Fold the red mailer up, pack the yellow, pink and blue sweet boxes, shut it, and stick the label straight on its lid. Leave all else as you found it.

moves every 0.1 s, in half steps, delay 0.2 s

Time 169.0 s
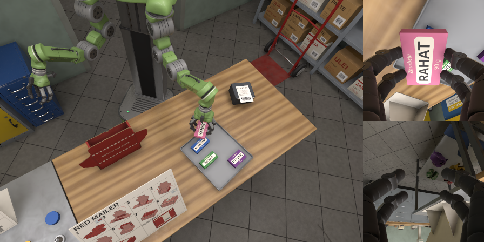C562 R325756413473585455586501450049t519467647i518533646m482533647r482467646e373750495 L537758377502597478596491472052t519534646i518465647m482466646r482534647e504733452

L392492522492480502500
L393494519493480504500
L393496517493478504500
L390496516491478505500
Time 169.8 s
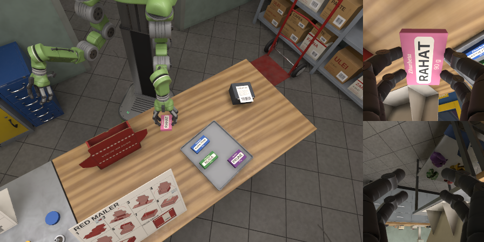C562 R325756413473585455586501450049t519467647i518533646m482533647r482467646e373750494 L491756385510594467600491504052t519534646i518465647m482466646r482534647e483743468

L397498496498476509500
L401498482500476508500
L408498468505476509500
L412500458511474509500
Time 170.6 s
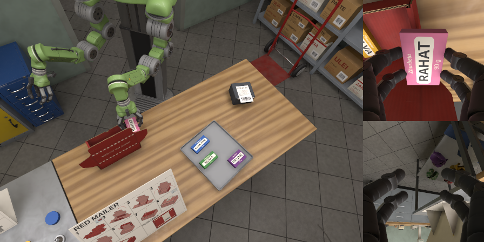C562 R325756413473585454586501449049t519467647i518533646m482533647r482467646e373750495 L448756377512596475591499541052t519534646i518465647m482466646r482534647e466734455

Re499502498 L456498462510484507500e475448449
L487494489
hold
hold
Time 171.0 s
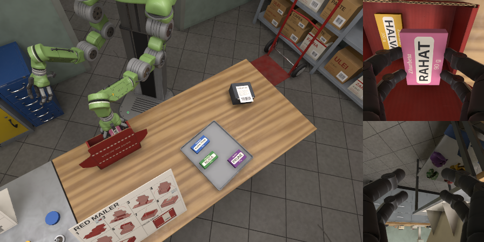C562 R325757413473585455586501450049t519467647i518533646m482533647r482467646e373750495 L433757365509599490583498556052t519534646i518465647m482466646r482534647e457720438

hold
hold
L501502498
L504502499
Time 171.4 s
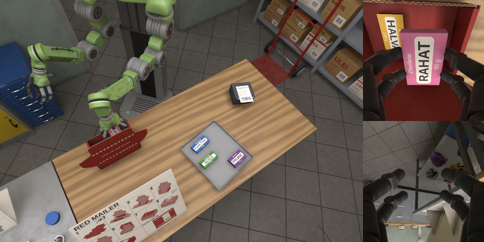C562 R325756413473585454586501450049t519467647i518533646m482533647r482467646e373750495 L433756365508599489583500556052t519534646i518465647m482466646r482534647e458720439

hold
hold
hold
hold
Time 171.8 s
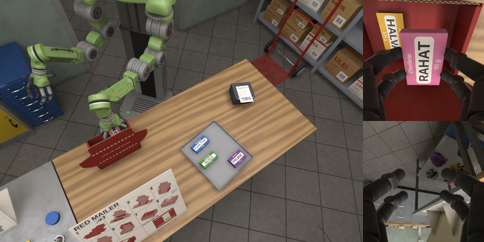C562 R325756413473585454586501450049t519467647i518533646m482533647r482467646e373750495 L433757364508599489583500556052t519534646i518465647m482466646r482534647e458720438

L501530502
L501564502
L502580501500502500500
L502576501
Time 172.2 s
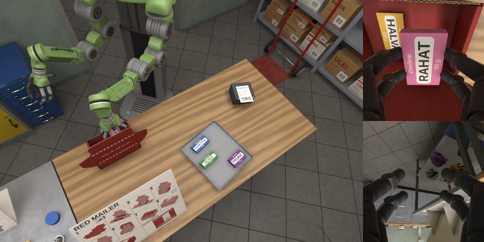C562 R325756413473585454586500450049t519467647i518533646m482533647r482467646e373750495 L433759364508599489583500556052t519534646i518465647m482466646r482534647e458722439

L503566503
L501552504
L501540504
L501530502
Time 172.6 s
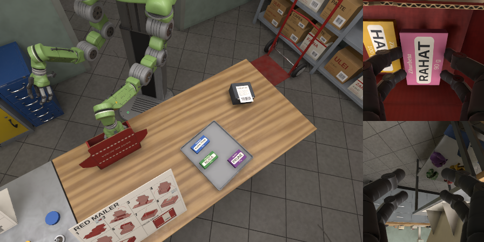C562 R325756413473585454586501450049t519467647i518533646m482533647r482467646e373750495 L433776364508599489583500556052t519534646i518465647m482466646r482534647e459732440

L502518501
hold
hold
L501500502
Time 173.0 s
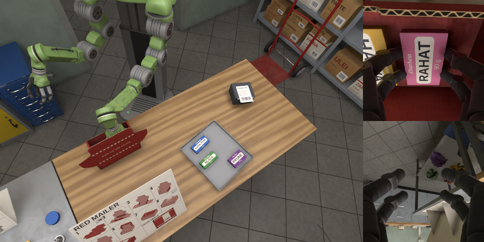C562 R325756413473585454586501450049t519467647i518533646m482533647r482467646e373750495 L433783364508599489583500555052t519534646i518466646m482466646r482534646e459736441

Lt500493499i500510499m500509499r500490499
Lt500498500i500503500m500503500r500497500
Lt500501500i500499500m500499500r500501500
Lt500501500i500499500m500499500r500501500
Lt500502500i500498500m500498500r500502500
Lt500502500i500498500m500498500r500502500
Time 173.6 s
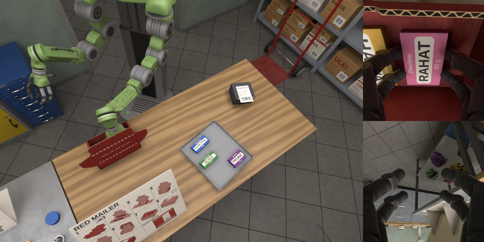C562 R325756413473585454586501450049t519467647i518533646m482533647r482467646e373750494 L433783364508599488583500555054t519535647i518465647m482465647r482536647e459736441

Lt500506500i500494500m500494500r500506500
Li500493500
Li500492500r500504500
Li500493500r500501500
L500494500
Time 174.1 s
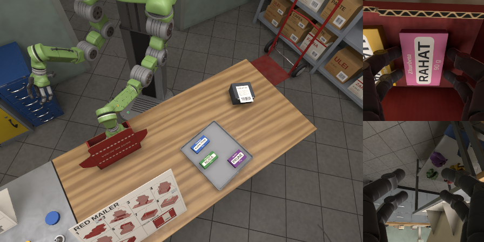C562 R325756413473585454586501450049t519467647i518533646m482533647r482467646e373750494 L433783364508599489583500555064t519541647i518461647m482460647r482541647e459736441

L498468501
L498436499i500498499
L498412499i500502500
L501400502500502500500t500498500m500501500r500499500
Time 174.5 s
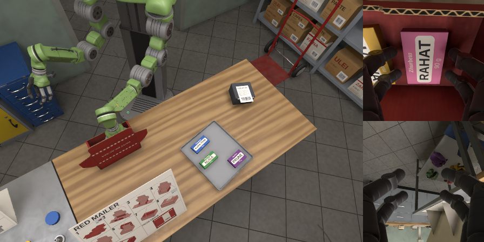C562 R325756413473585454586501450049t519467647i518533646m482533647r482467646e373750495 L433781364508599489583500555071t519542647i518455647m482459647r482542647e459734441

L511410511499506498500m500502500r500498500
L527430522498512499500t500494499i500507499m500508499r500492499
L548464538495522497500t500499500i500501500m500501500r500499500
L566492552492530494500t500501500i500502500
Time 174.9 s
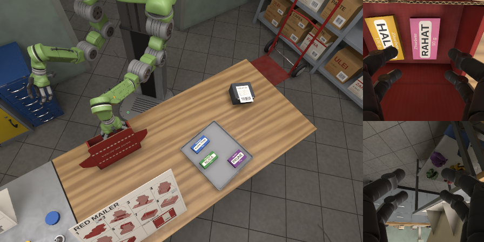C562 R325756413473585454586501450049t519467647i518533646m482533647r482467646e373750495 L433761364508599488584500554068t519541647i518456647m482459647r482541647e458723440

Re499498498 L576508558492534494500e542560561
L580510555494536493500m500498500
L583510545496536493500
L588510533498536492500
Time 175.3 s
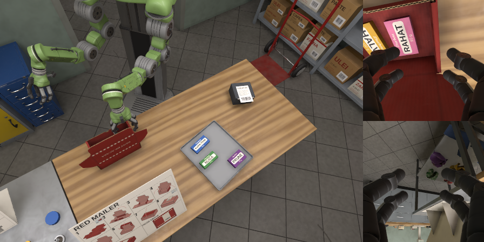C562 R325756413473585454586500450049t519467647i518533646m482533647r482467646e373750495 L446757374507598480594500535064t519540646i518459646m482461647r482540647e466730451

L593512520500536492500
L597510506502536491500
L600510495504534491500
L604510486506534490500
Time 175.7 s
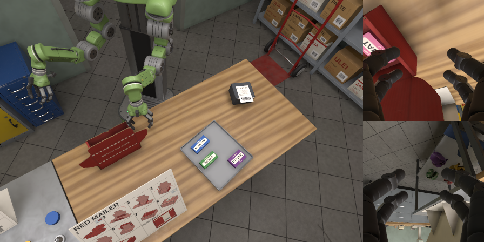C562 R325756413473585454586500450049t519467647i518533646m482533647r482467646e373750495 L464759381506597475600496509064t519540646i518459646m482460646r482540647e475738461

L607508481506534492500
L606506479507534494500
L606504479509534493500
L606502479511534495500e543480459
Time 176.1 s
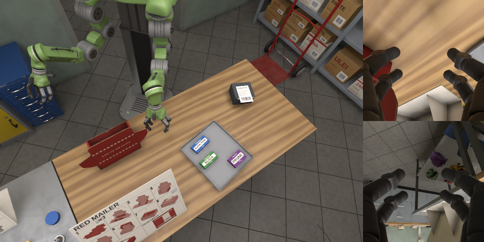C562 R325756413473585454586500450049t519467647i518533646m482533647r482467646e373750495 L487761378505597477598491482064t519540646i518460646m482460646r482540647e483741458

L606500477512532497500
L605498475512530499500
L605498475514530498500
L605494473514530498500
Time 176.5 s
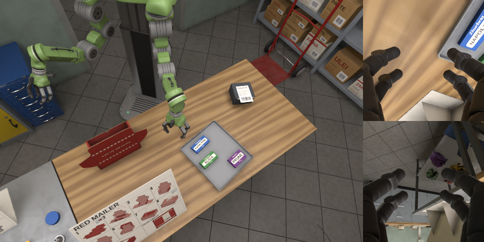C562 R325756413473585454586501450049t519467647i518533646m482533647r482467646e373750495 L513762372502599486589492454064t519540646i518460646m482460646r482540647e496735446

L605494473515530500500
L597494477515528500500
L561494487508518498500
Le506454498
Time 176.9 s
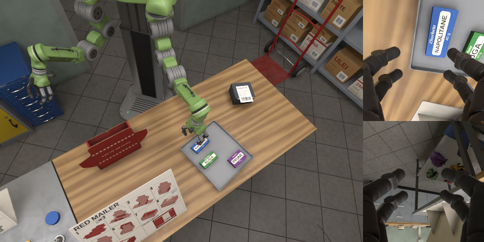C562 R325756413473585454586501450049t519467647i518533646m482533647r482467646e373750495 L536762367499600498576499435064t519540646i518460646m482460646r482540647e509725433

Le492462508
hold
L496498501
L500500500500500500500
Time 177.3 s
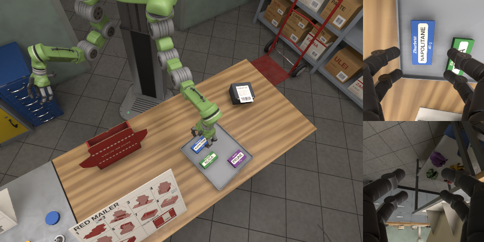C562 R325756413473585454586501450049t519467647i518533646m482533647r482467646e373750495 L541762365500600500572500431064t519540646i518460646m482460646r482540647e511725431

L500514500
L499542502e497526505
L497562505e494532510
L497564505
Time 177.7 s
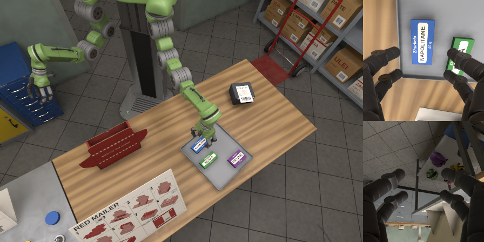C562 R325756413473585455586501450049t519467647i518533646m482533647r482467646e373750495 L541763365500600500572500431064t519540646i518460646m482460646r482540647e511726431

L499556502
L499546502
L499538502
L499534502
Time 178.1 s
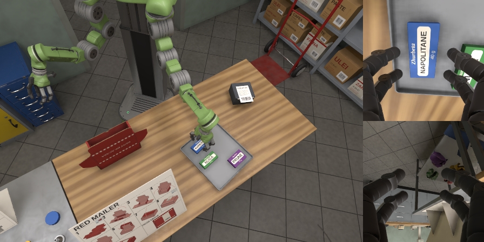C562 R325756413473585454586501450049t519467647i518533646m482533647r482467646e373750495 L541776365500600500572500431064t519540646i518460646m482460646r482540647e510734433

L499522502
L499508502
hold
hold
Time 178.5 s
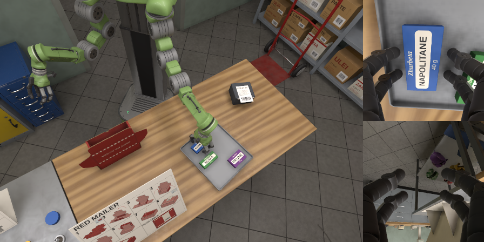C562 R325756413473585455586501450049t519467647i518533646m482533647r482467646e373750495 L541784365500600500572500431064t519540646i518460646m482460646r482540647e509738434

Lt500495500i500505500m500505500r500495500
hold
Lt500495500i500505500m500505500r500495500
Lt500495500i500505500m500505500r500495500
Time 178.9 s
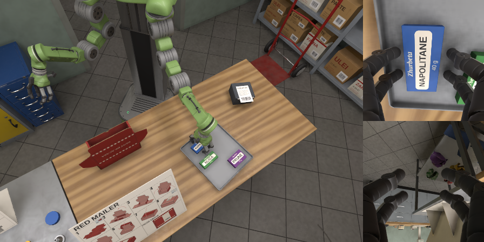C562 R325756413473585454586501450049t519467647i518533646m482533647r482467646e373750495 L541784365500600500572500431060t519538646i518462647m482462646r482538647e509738434

Lt500495500i500505500m500505500r500495500
Lt500495500i500505500m500505500r500495500
Lt500495500i500505500m500505500r500495500
Lt499500500i500501500m500501500r500495500
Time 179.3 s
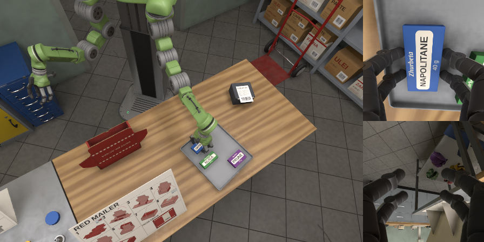C562 R325756413473585454586501450049t519467647i518533646m482533647r482467646e373750495 L541784365500600500572500431049t519532647i518467647m482467647r482533647e509738434

Lt500498499i500504499m500504499r500496499
Lt500494498i500509498m500509498r500492498
Lt500490498i500514497m500514497r500487497
Lt500490498i500514497m500514497r500487497
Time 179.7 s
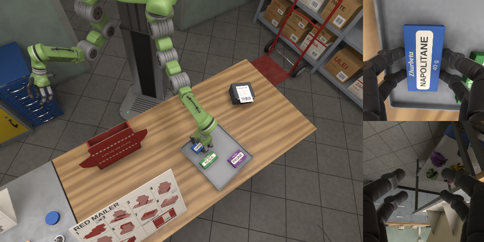C562 R325756413473585454586501450049t519467647i518533646m482533647r482467646e373750495 L541784365500600500572500431046t518531646i518469646m482469646r482531647e509738434

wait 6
L497496505
L495494505
hold
hold
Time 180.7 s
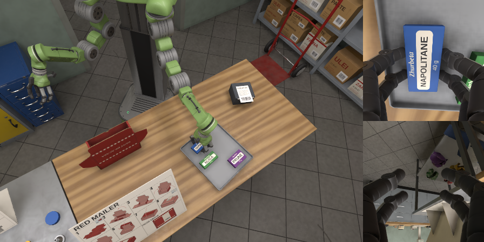C562 R325756413473585455586501450049t519467647i518533646m482533647r482467646e373750495 L541784366500600500572500431043t518529646i518470646m482470646r482530646e509738434

hold
L499458502
L499420502
L495404505498498499500
L484410511498496499500
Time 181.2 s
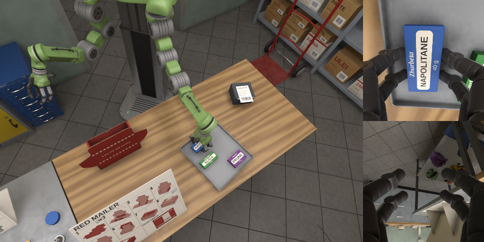C562 R325756413473585455586501450049t519467647i518533646m482533647r482467646e373750495 L540781366500600500572500431043t518529646i518470646m482470646r482530646e509737434

L458438522493490496500
L434468533486482494500
L416490542483476490500
L405500545481474491500
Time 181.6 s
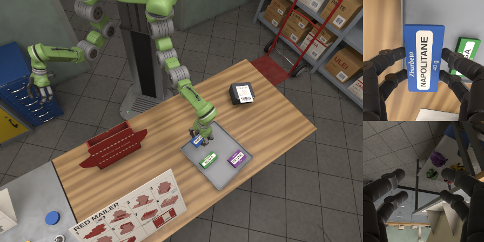C562 R325756413473585455586501450049t519467647i518533646m482533647r482467646e373750495 L536763368502600497575496434043t518529646i518470646m482470646r482530646e506727436

L401508548478474489500e432542585
Re500496500 L401508548479474491500e439548579
L402506544481474493500
L403506538484472494500
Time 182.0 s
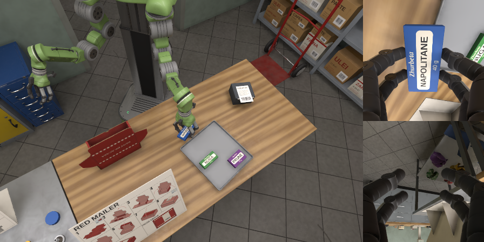C562 R325756413473585455586501449049t519467647i518533646m482533647r482467646e373749495 L517763376512598482585481450043t518529646i518470646m482470646r482530646e492737454

L402502529485470498500
L403500523488470503500
L402494515491470507500
L400492507493468510500
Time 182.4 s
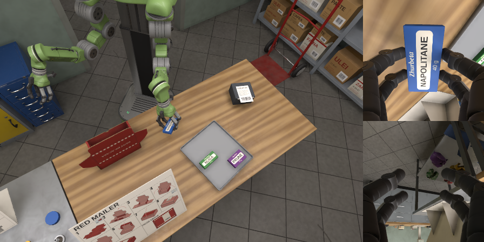C562 R325756413473585455586501449049t519467647i518533646m482533647r482467646e373749495 L496763384521594472592471472043t518529646i518470646m482470646r482530646e482745467

L401490501496468514500
L403488496496468516500
L408488490498468515500
L415488484500468516500
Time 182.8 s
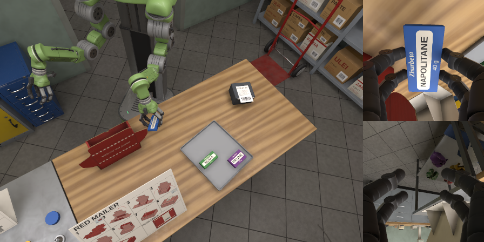C562 R325756413473585454586501450049t519467647i518533646m482533647r482467646e373749495 L475762385522593472597476496043t518529646i518470646m482470646r482530646e476742468

L421488478503468518500
L427490470505470517500
Re499498498 L435492462509472516500e468466436
L443494458513472517500e470462429
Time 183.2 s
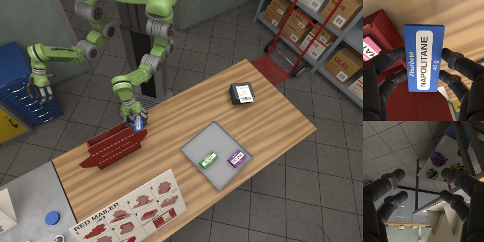C562 R325756413473585454586501450049t519467647i518533646m482533647r482467646e373749495 L454759381517596478597488523043t518529646i518470646m482470646r482530646e468732457

Re496506495 L447494452514472519500e476452430
L449494452514472519500
L451496451516472518500
L454494455513474517500
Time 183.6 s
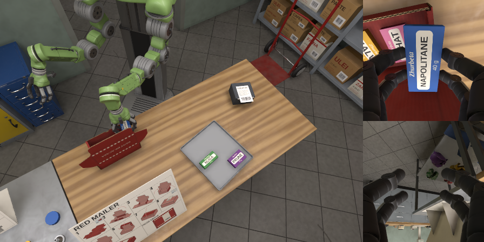C562 R325756413473585454586501450049t519467647i518533646m482533647r482467646e373749495 L442758373510599490592495540043t518529646i518470646m482470646r482530646e463725446

L474496472507484510500
hold
hold
hold
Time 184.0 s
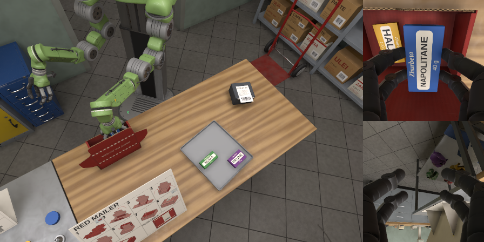C562 R325756413473585454586501450049t519467647i518533646m482533647r482467646e373750495 L432758364501600501584498555043t518529646i518470646m482470646r482530646e459715434

hold
L502498499498500501500
L502514499
L501542502
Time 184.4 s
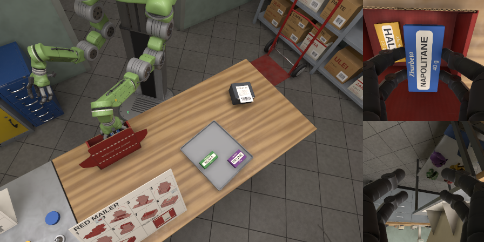C562 R325756413473585454586501450049t519467647i518533646m482533647r482467646e373750495 L432758364500600500583500555043t518529646i518470646m482470646r482530646e459715434

Re499498498 L501564502e500552500
L502568501
L502560501
L501548502
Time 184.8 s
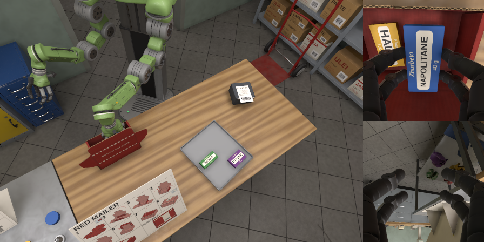C562 R325756413473585454586501450049t519467647i518533646m482533647r482467646e373750495 L432766364500600500583500555043t518529646i518470646m482470646r482530646e459721434

L501538504
L503530503
L502520501
L501508502
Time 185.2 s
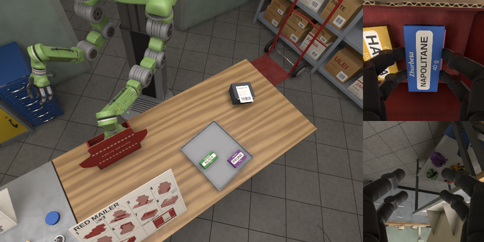C562 R325756413473585454586501450049t519467647i518533646m482533647r482467646e373750495 L432777364500600500583500555043t518529646i518470646m482470646r482530646e460729435

hold
hold
hold
hold
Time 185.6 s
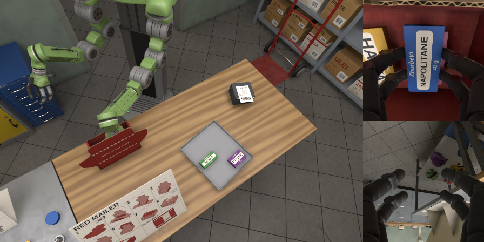C562 R325756413473585454586501450049t519467647i518533646m482533647r482467646e373750495 L432780364500600500583500555043t518529646i518470646m482470646r482530646e460731435

hold
L504500501
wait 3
Lt500496499i500507499m500507499r500494499
Lt500499500i500501500m500501500r500499500
Lt500501500i500499500m500499500r500501500
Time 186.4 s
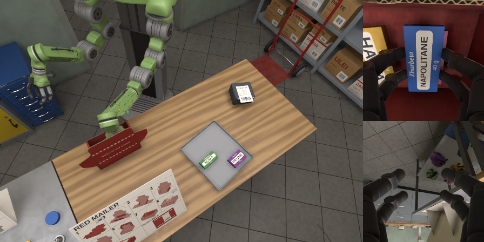C562 R325756413473585454586501450049t519467647i518533646m482533647r482467646e373750495 L432780364500600500583500555043t518529646i518470646m482470646r482530646e460731435

Lt500501500i500498500m500498500r500501500
Lt500502500i500498500m500498500r500502500
Lt500503500i500498500m500498500r500502500
Lt500506500i500495500m500495500r500506500
Lr500505500
hold
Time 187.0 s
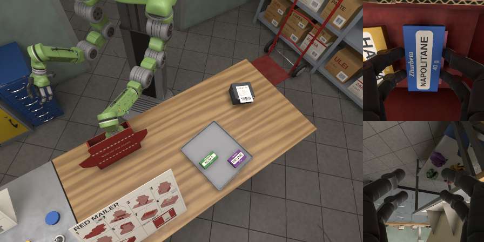C562 R325756413473585454586501450049t519467647i518533646m482533647r482467646e373750495 L432780364500600500583500555050t518533646i518467647m482467647r482533647e460731435

hold
L501488502
L501470502
L498456501
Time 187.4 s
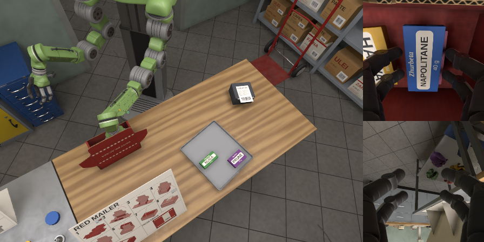C562 R325756413473585454586501450049t519467647i518533646m482533647r482467646e373750495 L432780364500600500583500555059t518538646i518463647m482463647r482537647e460731435

L498452501
L498462501
hold
L501494502
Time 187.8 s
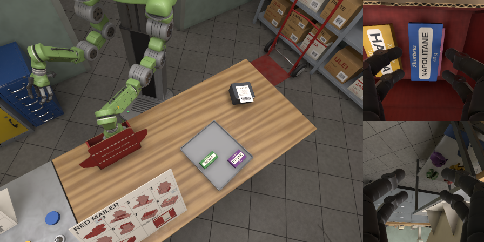C562 R325756413473585454586501450049t519467647i518533646m482533647r482467646e373750495 L432773364500600500583500555059t518538646i518463647m482463647r482537647e459726435

hold
hold
R501494502e500494500 L502496501e501502496
R501484502e500484500 L502486501e501490496
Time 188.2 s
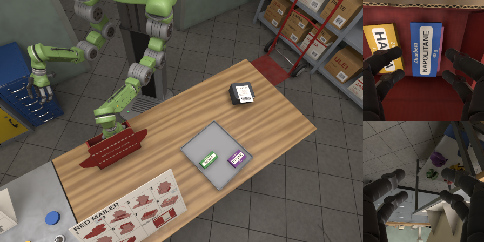C562 R325756413473585454586501450049t519467647i518533646m482533647r482467646e373750495 L432770364500600500583500555059t518538646i518463647m482463647r482537647e459724434

R501470502e499474496 L501470502e501474496
R503458503e496466493 L501456504e499464496
R503460503e499466496 L501460504e499466496
R501464502e499466496 L502464501e499466496
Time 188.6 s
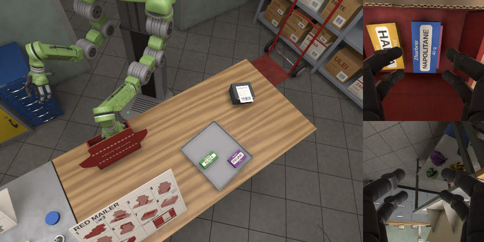C562 R325752413473585454586501450049t519467647i518533646m482533647r482467646e373746495 L432766364500600500583500555059t518538646i518463647m482463647r482537647e459722434

R501468502e499468498 L502468501e499466496
R501468502e499468498 L501468502e499466496
R502468501e499468498 L501468502e499468496
R502466501e499468498 L501466502e499468496
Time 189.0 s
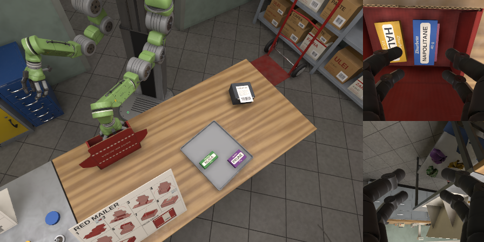C562 R325744413473585454586501450049t519467647i518533646m482533647r482467646e372739494 L432758364500600500583500555059t518538646i518463647m482463647r482537647e459714434

R501466504e499468498 L503466503e499468496
R501466504e499468498 L503466503e499468496
R501468502e499468498 L501466502e499468496
R502470501e499470498 L501470502e499470496
